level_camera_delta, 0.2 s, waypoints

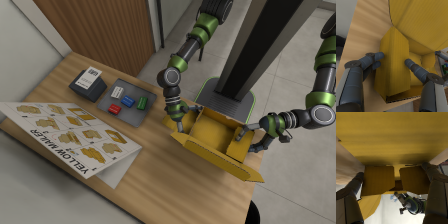R 82 645 221, 60 73 -32, 45 2 89, 126, tips 0 -70 144, 12 71 147, -12 89 139. L 272 612 133, -66 62 -43, -75 -48 45, 48, tips 0 37 145, 12 -25 146, -12 -32 147. Base. Camera 670, -4 91 41, 100 5 0

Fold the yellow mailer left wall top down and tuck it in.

R502507502497500503492t500502501i500499501m500493504 L495507501488500481499t500500500i500500501m500501500 B500500500
